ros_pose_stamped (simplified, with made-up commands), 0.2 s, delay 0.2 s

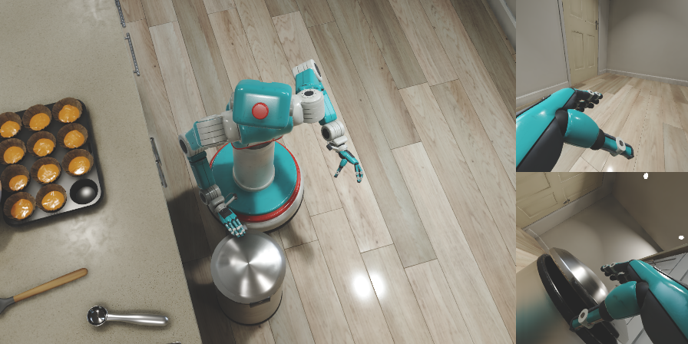R 286 -132 383, 76 25 -59, 56 19 80, 63, tips 10 -8 81, 14 68 82, 3 69 83, -9 70 81, -18 69 68. L 249 250 499, 76 -41 -51, -56 -81 -18, 63, tips 10 8 81, 14 -69 82, 3 -70 83, -8 -70 80, -19 -69 68. Camera 1009 -286 2429, -41 12 -91, 28 96 0
right_pose: {position: {x: 0.2863, y: -0.1323, z: 0.3825}, orientation: {x: 0.520, y: 0.726, z: 0.365, w: 0.264}}
right_gripper: {position: 0.0634}
right_thumb: {thumb_x: 0.0101, thumb_y: -0.0081, thumb_z: 0.0812}
right_index: {index_x: 0.0141, index_y: 0.0684, index_z: 0.0825}
right_middle: {middle_x: 0.0028, middle_y: 0.0695, middle_z: 0.0828}
right_ring: {ring_x: -0.0086, ring_y: 0.0704, ring_z: 0.0806}
right_little: {little_x: -0.0182, little_y: 0.0687, little_z: 0.0676}
left_pose: {position: {x: 0.2493, y: 0.2497, z: 0.4991}, orientation: {x: 0.816, y: -0.301, z: 0.488, w: 0.068}}
left_gripper: {position: 0.0634}
left_thumb: {thumb_x: 0.0099, thumb_y: 0.0076, thumb_z: 0.0813}
left_index: {index_x: 0.0139, index_y: -0.0694, index_z: 0.0821}
left_middle: {middle_x: 0.0026, middle_y: -0.0697, middle_z: 0.0827}
left_ring: {ring_x: -0.0083, ring_y: -0.0702, ring_z: 0.0802}
left_little: {little_x: -0.0186, little_y: -0.0686, little_z: 0.0676}

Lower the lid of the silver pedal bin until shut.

right_pose: {position: {x: 0.2847, y: -0.1322, z: 0.3715}, orientation: {x: 0.519, y: 0.726, z: 0.364, w: 0.264}}
right_thumb: {thumb_x: 0.0099, thumb_y: -0.0062, thumb_z: 0.0821}
right_index: {index_x: 0.0142, index_y: 0.0695, index_z: 0.0820}
right_middle: {middle_x: 0.0027, middle_y: 0.0696, middle_z: 0.0828}
right_ring: {ring_x: -0.0086, ring_y: 0.0705, ring_z: 0.0806}
right_little: {little_x: -0.0181, little_y: 0.0689, little_z: 0.0677}
